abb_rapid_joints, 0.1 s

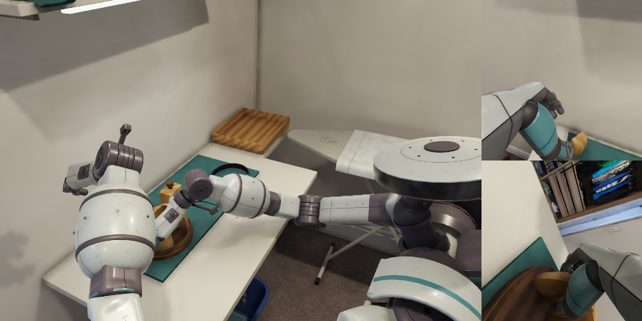R joints 85 15 -44 88 56 -67 -60, 872 96 70, 61 6 -79, -10 100 0, 47, tips 22 24 153, 30 92 154, 5 92 154. L joints 124 51 -72 96 61 -72 94, 899 227 360, 36 -50 -79, -82 -58 0, 64, tips 22 -16 153, 30 -100 154, 5 -100 155. Torso joints 388. Base. Camera 129 717 936, 46 -72 -52, -85 -53 -1
T_ROB_R: MoveAbsJ [84.8,15.0,-43.6,88.1,56.3,-67.2,-60.3], vmax, fine, tool0;
T_ROB_R: g_MoveTo 47.1;
T_ROB_R: Set_thumb [21.7,24.5,153.0];
T_ROB_R: Set_index [30.2,91.7,154.4];
T_ROB_R: Set_middle [5.4,92.2,154.1];
T_ROB_L: MoveAbsJ [124.4,50.7,-71.5,96.4,61.0,-72.2,94.4], vmax, fine, tool0;
T_ROB_L: g_MoveTo 63.9;
T_ROB_L: Set_thumb [21.6,-15.6,153.3];
T_ROB_L: Set_index [29.9,-100.0,154.4];
T_ROB_L: Set_middle [5.5,-99.8,154.6];
Set_torso [388.2];
Set_base [0.0,0.0,0.0];

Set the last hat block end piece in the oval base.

T_ROB_R: MoveAbsJ [84.8,14.8,-43.7,87.8,56.3,-67.0,-60.5], vmax, fine, tool0;
T_ROB_R: g_MoveTo 32.4;
T_ROB_R: Set_thumb [22.4,46.0,148.5];
T_ROB_R: Set_index [29.5,77.0,151.8];
T_ROB_R: Set_middle [6.0,84.0,152.1];
T_ROB_L: g_MoveTo 64.7;
T_ROB_L: Set_thumb [21.6,-14.2,153.4];
T_ROB_L: Set_index [29.9,-101.4,154.4];
T_ROB_L: Set_middle [5.5,-101.3,154.5];
Set_base [0.0,0.1,0.0];
